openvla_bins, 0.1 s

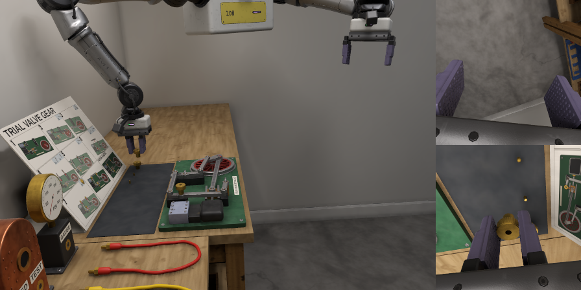R -255 12 1145, 6 95 31, -100 4 5, 24. L 395 -225 960, -5 98 20, -84 -15 52, 94. Base. Camera 450, -6 -95 -31

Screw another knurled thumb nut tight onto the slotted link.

140 129 121 126 103 120 0 128 128 128 128 128 128 255 128 128 128
